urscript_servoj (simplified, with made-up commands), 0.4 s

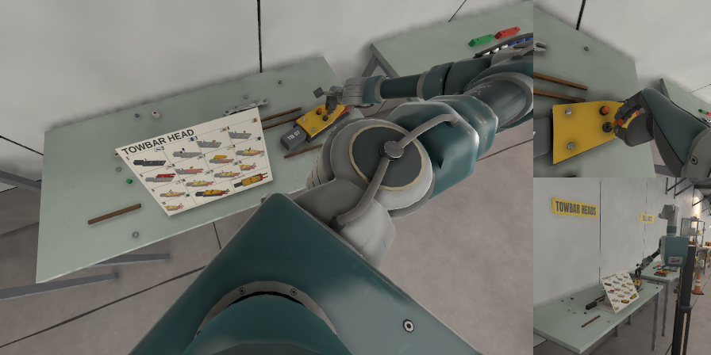R joints 90 113 -133 101 -156 32 -90, 245 -620 108, 0 -2 -100, 60 -80 1, 8, tips 15 34 124, 23 56 125, 7 56 126, -10 43 56, -22 42 51. Torso joints 887. Base. Head -49 69. Camera 86 -49 732, 24 -27 -93, -76 -65 0
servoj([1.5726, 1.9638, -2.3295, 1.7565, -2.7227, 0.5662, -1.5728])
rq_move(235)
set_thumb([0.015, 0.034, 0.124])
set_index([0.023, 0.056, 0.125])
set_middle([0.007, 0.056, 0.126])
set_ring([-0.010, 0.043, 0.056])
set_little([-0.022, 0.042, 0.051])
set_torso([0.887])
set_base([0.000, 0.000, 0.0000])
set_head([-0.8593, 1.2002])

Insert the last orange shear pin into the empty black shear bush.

servoj([1.7112, 1.9294, -2.5125, 1.6913, -2.8156, 0.5433, -1.4827])
rq_move(255)
set_thumb([0.015, 0.045, 0.121])
set_index([0.022, 0.050, 0.123])
set_middle([0.006, 0.049, 0.122])
set_ring([-0.010, 0.042, 0.056])
set_torso([0.889])
set_head([-0.8583, 1.2002])
